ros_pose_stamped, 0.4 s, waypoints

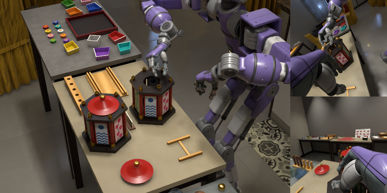R 446 64 205, 11 67 -74, 97 10 24, 16, tips 15 25 124, 15 69 126, 6 44 74, -10 40 66. L 347 294 222, 0 0 -100, -34 94 0, 31, tips 15 -24 125, 24 -70 125, 6 -70 126, -10 -41 66. Base. Camera 1097 1449 1270, -30 -73 -61, -92 40 -2
right_pose: {position: {x: 0.4457, y: 0.0639, z: 0.2054}, orientation: {x: -0.591, y: -0.720, z: -0.314, w: 0.183}}
right_gripper: {position: 0.0165}
right_thumb: {thumb_x: 0.0153, thumb_y: 0.0247, thumb_z: 0.1243}
right_index: {index_x: 0.0153, index_y: 0.0688, index_z: 0.1257}
right_middle: {middle_x: 0.0063, middle_y: 0.0435, middle_z: 0.0740}
right_ring: {ring_x: -0.0101, ring_y: 0.0401, ring_z: 0.0658}
left_pose: {position: {x: 0.3468, y: 0.2935, z: 0.2224}, orientation: {x: -0.173, y: 0.985, z: -0.001, w: 0.001}}
left_gripper: {position: 0.0310}
left_thumb: {thumb_x: 0.0148, thumb_y: -0.0239, thumb_z: 0.1247}
left_index: {index_x: 0.0242, index_y: -0.0698, index_z: 0.1254}
left_middle: {middle_x: 0.0063, middle_y: -0.0700, middle_z: 0.1259}
left_ring: {ring_x: -0.0100, ring_y: -0.0406, ring_z: 0.0658}
base: {forward: 0.0000, left: 0.0000, turn_left: 0.000}

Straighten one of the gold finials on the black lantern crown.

right_pose: {position: {x: 0.4574, y: 0.0742, z: 0.1844}, orientation: {x: -0.669, y: -0.565, z: -0.370, w: 0.311}}
right_thumb: {thumb_x: 0.0152, thumb_y: 0.0250, thumb_z: 0.1243}
right_index: {index_x: 0.0152, index_y: 0.0691, index_z: 0.1257}
right_middle: {middle_x: 0.0062, middle_y: 0.0436, middle_z: 0.0735}
right_ring: {ring_x: -0.0105, ring_y: 0.0401, ring_z: 0.0652}
left_pose: {position: {x: 0.3468, y: 0.2934, z: 0.2225}, orientation: {x: -0.173, y: 0.985, z: 0.000, w: 0.001}}
left_gripper: {position: 0.0314}
left_thumb: {thumb_x: 0.0149, thumb_y: -0.0231, thumb_z: 0.1247}
base: {forward: 0.0003, left: 0.0000, turn_left: 0.000}
